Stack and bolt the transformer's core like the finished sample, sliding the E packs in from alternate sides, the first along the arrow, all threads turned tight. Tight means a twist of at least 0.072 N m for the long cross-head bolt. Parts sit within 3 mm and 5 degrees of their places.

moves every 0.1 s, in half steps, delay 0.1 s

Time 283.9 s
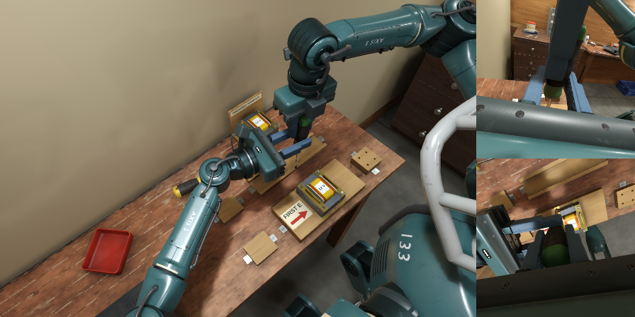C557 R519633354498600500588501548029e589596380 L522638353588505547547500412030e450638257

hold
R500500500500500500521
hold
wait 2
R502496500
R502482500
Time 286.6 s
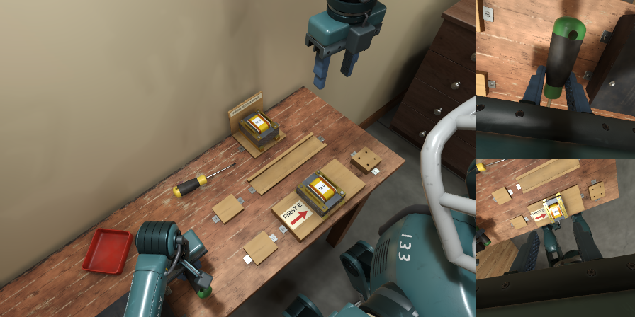C557 R532601358498600501588501547050e603572369 L453686290501600501421501439030e453627215

L496548497e498504502
L500524500e499498504
hold
hold
hold
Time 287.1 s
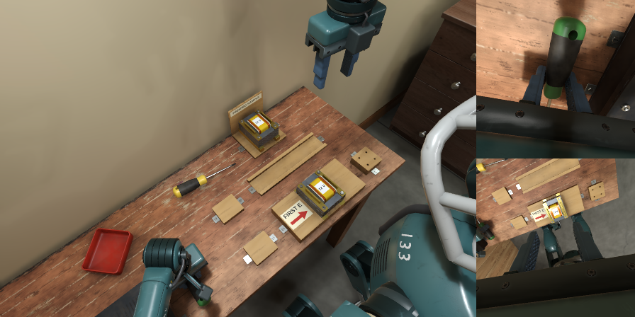C557 R532601358498600501588501547050e603572369 L452696289501600500421501439030e453627216

L500502500
L500506500
L500508500
L500510500
L500510500
L500508500
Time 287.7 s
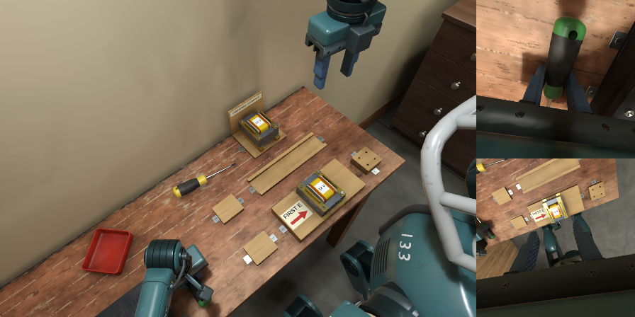C557 R533601358498600501588501547050e603572369 L451698289501600500421501439030e453627216

L500500500
hold
hold
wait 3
L500500500500500500516
hold
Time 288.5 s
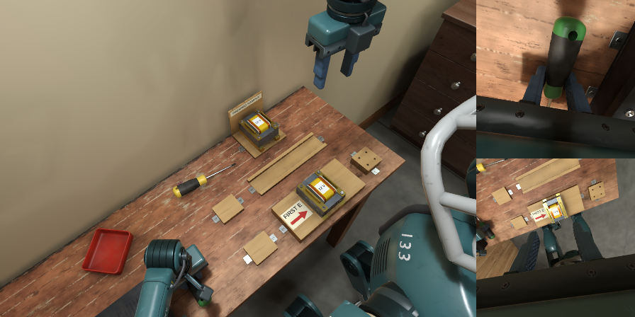C557 R532601358498600501588501547050e603572369 L451698289501600500421501439032e453628216

hold
hold
hold
hold
L500490500
L502472500
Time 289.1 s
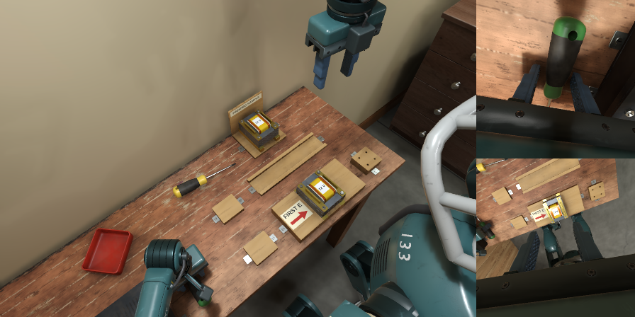C557 R532601358498600501588501547050e603572369 L451697289501600500421501439045e453627216

L500452498
L497438494
L489430479
L476428455
L469442448
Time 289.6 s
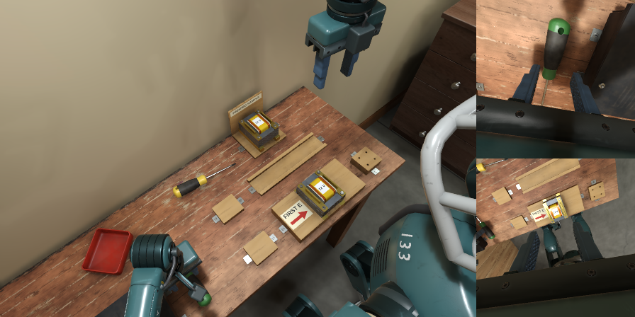C557 R532601358498600500588501547050e603572369 L449680284501600501421501439045e455625210

L474466455
L484484472
L492494489
hold
hold
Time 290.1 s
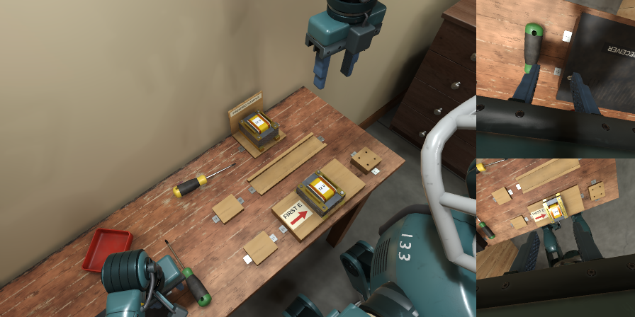C557 R532601358498600501588501547050e603572369 L445675277501600500421501439045e458624204

hold
hold
L500502500
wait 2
L498500498
hold
L500500500
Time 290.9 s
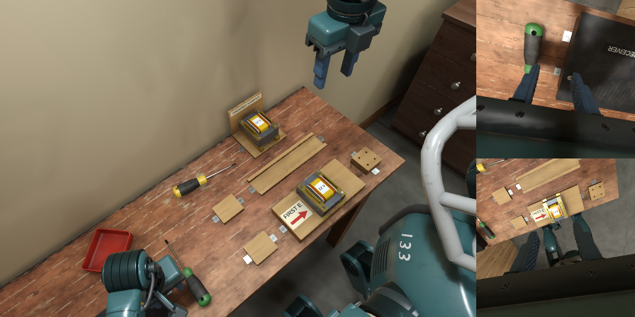C557 R532601358498600501588501547050e603572369 L445675277501600500421501439045e458624204

hold
hold
hold
hold
hold
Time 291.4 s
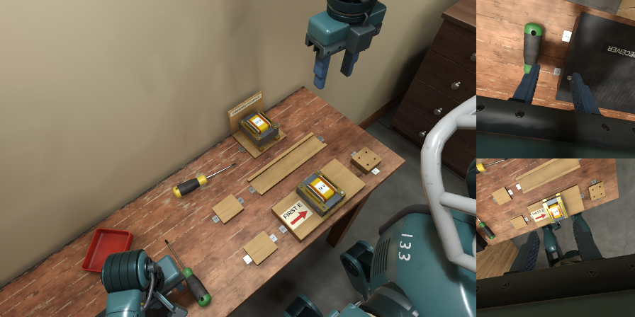C557 R532601358498600501588501547050e603572369 L445675277501600500421501439045e458624204

hold
hold
hold
hold
hold
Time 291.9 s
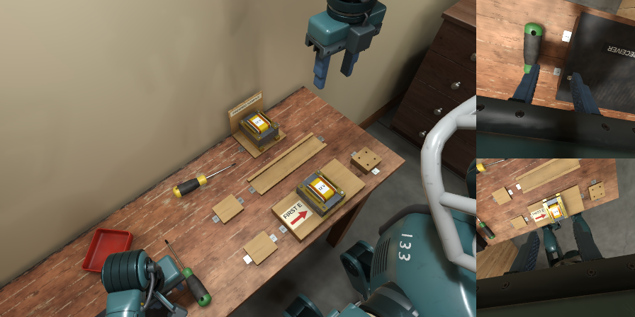C557 R532601358498600501588501547050e603572369 L445675277501600500421501439045e458624204

done
